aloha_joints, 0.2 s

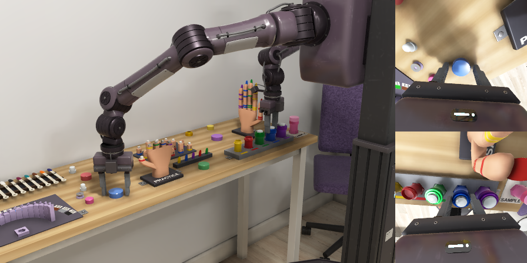R joints 76 24 -104 106 -74 -17 162, 365 -51 826, 0 0 -100, 16 -99 0, 44. L joints 76 70 -120 51 -51 21 39, 388 648 776, 0 0 -100, -66 -75 0, 60. Torso joints 756. Base. Camera -686 1259 1364, 71 -63 -31, -66 -75 -1
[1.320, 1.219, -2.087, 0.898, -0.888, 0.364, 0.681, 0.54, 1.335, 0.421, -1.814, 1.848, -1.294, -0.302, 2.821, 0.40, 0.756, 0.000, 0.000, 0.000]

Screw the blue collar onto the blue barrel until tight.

[1.320, 1.220, -2.087, 0.899, -0.889, 0.362, 0.681, 0.54, 1.334, 0.421, -1.814, 1.845, -1.296, -0.302, 2.823, 0.35, 0.756, 0.000, 0.000, 0.000]
